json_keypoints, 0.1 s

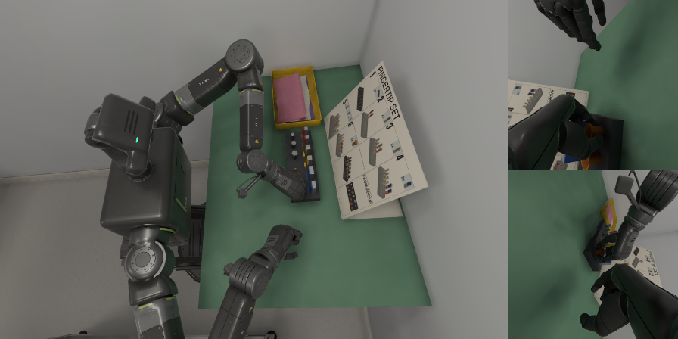R 414 -199 87, 56 -9 -82, 16 99 0, 25, tips 15 19 125, 15 75 126, 6 43 74, -10 40 66, -21 40 59. L 455 -18 50, 36 25 -90, -65 76 -5, 4, tips 16 -34 124, 16 -61 125, 7 -45 63, -11 -43 56, -22 -41 51. Base. Camera 394 -324 846, -9 46 -89, 99 -9 -14
{"right": {"points": [346.1, -187.4, 185.4, 410.1, -221.0, 86.9, 417.4, -176.2, 86.9], "thumb": [15.1, 18.7, 124.7], "index": [14.9, 75.0, 125.8], "middle": [6.4, 43.0, 74.3], "ring": [-9.6, 39.9, 65.8], "little": [-21.1, 39.5, 59.2]}, "left": {"points": [411.9, -47.8, 157.7, 446.7, -8.4, 49.2, 462.5, -26.8, 50.3], "thumb": [15.9, -33.8, 124.0], "index": [15.7, -61.5, 125.0], "middle": [6.7, -44.7, 63.2], "ring": [-10.6, -42.9, 56.0], "little": [-22.1, -41.5, 50.6]}, "base": [0.0, 0.0, 0.000]}

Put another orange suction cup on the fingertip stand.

{"right": {"points": [346.0, -187.3, 185.4, 410.0, -221.1, 87.0, 417.4, -176.1, 86.9], "thumb": [14.8, 18.5, 124.7], "index": [14.9, 74.9, 125.7], "middle": [6.4, 43.1, 74.5], "ring": [-9.6, 39.8, 65.8], "little": [-21.8, 39.7, 59.1]}, "left": {"points": [412.0, -47.8, 157.8, 446.6, -8.1, 49.3, 462.9, -27.0, 50.4], "thumb": [15.9, -32.8, 124.0], "index": [15.7, -62.5, 124.9], "ring": [-10.8, -43.1, 55.9], "little": [-21.7, -41.5, 50.5]}, "base": [0.1, -0.1, 0.000]}
